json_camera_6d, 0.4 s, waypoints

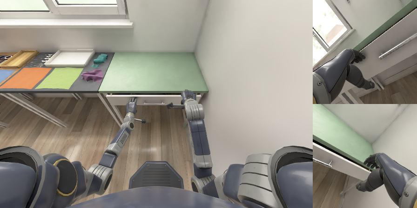R 167 -17 660, 5 28 96, 14 -95 27, 69, tips 15 5 124, 21 89 125, 4 89 125, -13 89 121, -28 90 109. L -171 12 871, 0 -12 99, 0 99 12, 84, tips 15 3 124, 21 -97 125, 4 -96 125, -13 -97 122, -28 -96 106. Base. Head 0 54. Camera 1425, 0 -58 -81
{"right": {"position": [0.167, -0.017, 0.660], "rotation": [-0.989, -0.117, 0.085, 0.136, -0.954, 0.266], "gripper": 0.069, "thumb": [0.015, 0.005, 0.124], "index": [0.021, 0.089, 0.125], "middle": [0.004, 0.089, 0.125], "ring": [-0.013, 0.089, 0.121], "little": [-0.028, 0.090, 0.109]}, "left": {"position": [-0.171, 0.012, 0.871], "rotation": [1.000, 0.000, -0.003, 0.001, 0.992, 0.124], "gripper": 0.084, "thumb": [0.015, 0.003, 0.124], "index": [0.021, -0.097, 0.125], "middle": [0.004, -0.096, 0.125], "ring": [-0.013, -0.097, 0.122], "little": [-0.028, -0.096, 0.106]}, "base": [0.000, 0.000, 0.000], "head": [0.000, 0.948]}

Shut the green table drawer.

{"right": {"position": [0.167, -0.017, 0.661], "rotation": [-0.989, -0.117, 0.085, 0.136, -0.954, 0.268], "gripper": 0.069, "thumb": [0.015, 0.005, 0.124], "index": [0.021, 0.089, 0.125], "middle": [0.004, 0.089, 0.125], "ring": [-0.012, 0.089, 0.121], "little": [-0.028, 0.092, 0.109]}, "left": {"position": [-0.171, 0.005, 0.875], "rotation": [1.000, -0.001, -0.004, 0.002, 0.991, 0.131], "gripper": 0.086, "thumb": [0.015, 0.002, 0.124], "index": [0.022, -0.102, 0.124], "middle": [0.004, -0.097, 0.125], "ring": [-0.012, -0.096, 0.122], "little": [-0.028, -0.098, 0.106]}, "base": [0.000, 0.000, 0.000], "head": [0.000, 0.948]}
